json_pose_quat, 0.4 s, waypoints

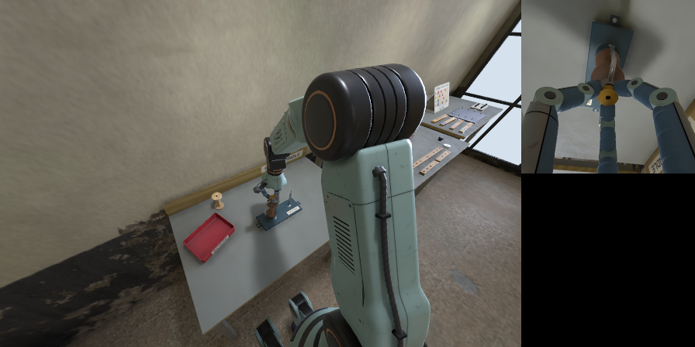R 417 -121 165, 1 0 -100, 95 -30 1, 17, tips 0 -16 146, 14 8 146, -15 8 146. Base. Head -32 43. Camera 47 167 735, 62 -39 -68, -53 -85 0
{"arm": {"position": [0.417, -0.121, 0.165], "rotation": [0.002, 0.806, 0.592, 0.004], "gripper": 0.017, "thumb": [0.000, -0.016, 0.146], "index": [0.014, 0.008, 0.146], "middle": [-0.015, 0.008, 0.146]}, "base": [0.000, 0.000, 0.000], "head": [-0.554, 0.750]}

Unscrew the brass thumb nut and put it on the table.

{"arm": {"position": [0.418, -0.122, 0.165], "rotation": [0.005, 0.471, 0.882, 0.003], "gripper": 0.002, "thumb": [0.000, 0.003, 0.135], "index": [-0.010, -0.007, 0.129], "middle": [0.010, -0.006, 0.129]}, "head": [-0.553, 0.750]}
